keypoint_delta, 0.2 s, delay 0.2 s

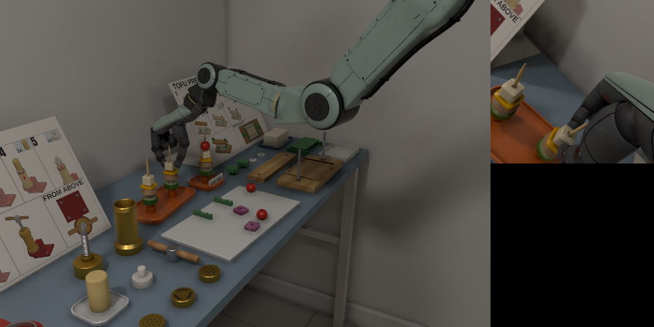R -202 467 1208, 0 100 0, -97 0 26, 9, tips 20 37 148, 21 75 150, 9 54 76, -14 52 68. Camera 577, 0 36 93, 100 0 0

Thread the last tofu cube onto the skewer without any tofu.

R500502500496501501505501499t500500500m500500500r500500500
